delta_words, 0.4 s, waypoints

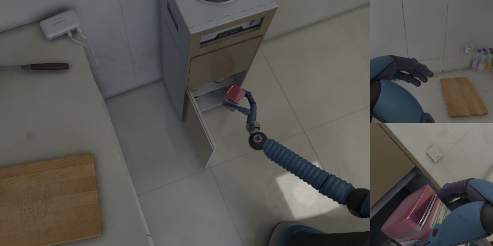R 294 1473 647, -78 7 62, 63 0 78, 77, tips 15 -4 145, 23 88 142, 6 88 143, -11 89 138. L 93 573 -62, -38 70 61, 90 12 42, 116, tips 15 27 139, 23 -111 142, 6 -111 142, -11 -112 137. Camera 1854, 4 94 33, 100 -4 0

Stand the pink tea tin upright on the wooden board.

R right 1 up 36 close 15t501520502i499481498m500490498r500495499 L up 36 away 1 tipaway 0
